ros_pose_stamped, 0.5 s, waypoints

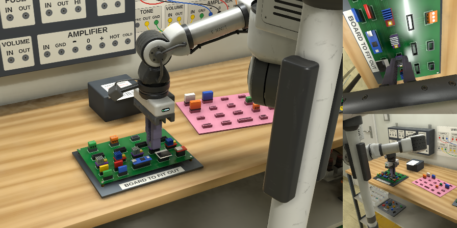R 583 -25 47, 0 0 -100, 97 -25 0, 13. Base. Camera -144 604 628, 64 -61 -47, -68 -73 2
pose: {position: {x: 0.5828, y: -0.0252, z: 0.0470}, orientation: {x: -0.790, y: -0.614, z: -0.001, w: 0.002}}
gripper: {position: 0.0126}
base: {forward: 0.0000, left: 0.0000, turn_left: 0.000}

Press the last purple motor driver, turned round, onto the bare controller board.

pose: {position: {x: 0.5825, y: -0.0258, z: 0.0237}, orientation: {x: -0.789, y: -0.614, z: 0.001, w: -0.003}}
gripper: {position: 0.0000}
base: {forward: -0.0001, left: 0.0000, turn_left: 0.000}
